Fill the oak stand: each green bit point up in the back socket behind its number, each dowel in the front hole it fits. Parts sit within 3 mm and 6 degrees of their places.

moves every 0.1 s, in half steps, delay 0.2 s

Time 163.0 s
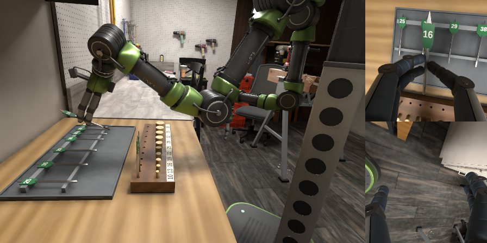C519 R566620558473593526456464582126t500425646i512574647m488574647e639552502 L433552396462591483487513598002t500510645i512490646m488491647e528543407

L596472485498498548500
L593474487496498548500
L591476486496498548500
L589482486496498548500
L587496486494498548500
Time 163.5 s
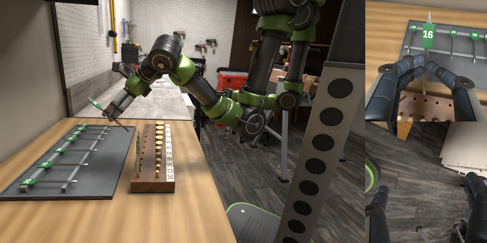C519 R566620558473593526456464582126t500425646i512574647m488574647e639552502 L452546392434573482482508598002t500510645i512490646m488491647e558552413

L583514487494498548500
L573536487494498548500
L558554489494498550500
L542568491494500550500
L530576493492502549500
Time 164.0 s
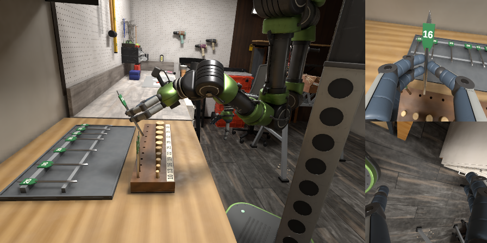C519 R566620558473593526456464582126t500425646i512574647m488574647e639552502 L469545390414546480479504598002t500510645i512490646m488491647e586550430

L519574495493502545500i500509496
L513570496493502541500
L509556497495502532500
L505544497497502522500
L502526498
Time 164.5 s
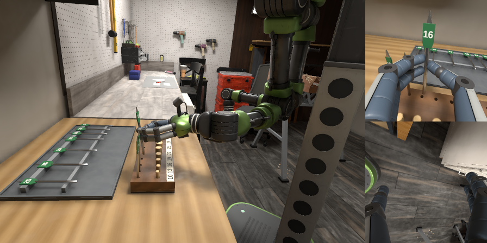C519 R566620558473593526456464582126t500425646i512574647m488574647e639552502 L474559388403515480480501598002t500510645i512490646m488491647e594545442

hold
hold
hold
hold
hold
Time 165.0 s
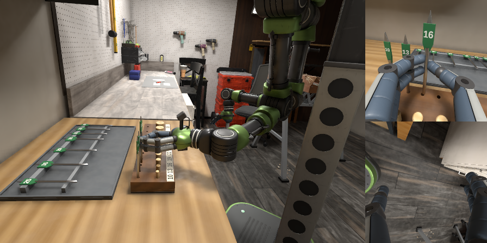C519 R566620558473593526456464582126t500425646i512574647m488574647e639552502 L475565388402506480480500598002t500510645i512490646m488491647e593546442

hold
L500500498
hold
L498500498
hold
L500500500
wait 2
L502502498498496502500
L502504498498492502500
L502504500496488501500
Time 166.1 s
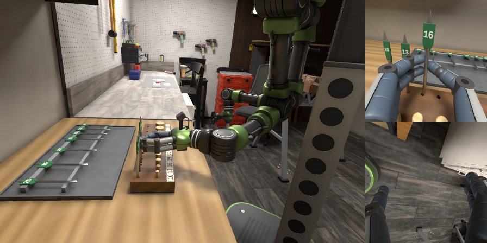C519 R566620558473593526456464582126t500425646i512574647m488574647e639552502 L474565388402506480480501598002t500510645i512490646m488491647e593546441

L502504500498488502500
L502506500
L502510498
L500516500500498500500
L500516500
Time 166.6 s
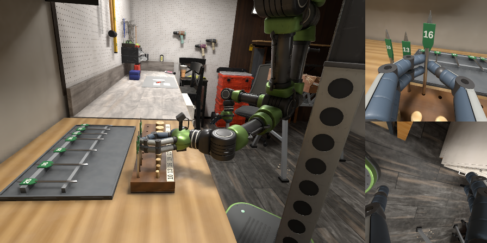C519 R566620558473593526456464582126t500425646i512574647m488574647e639552502 L475566388404504474474502597002t500510645i512490646m488491647e596545442

L500512500
hold
hold
hold
L503510496496500501500t500492497i500508497m500508497
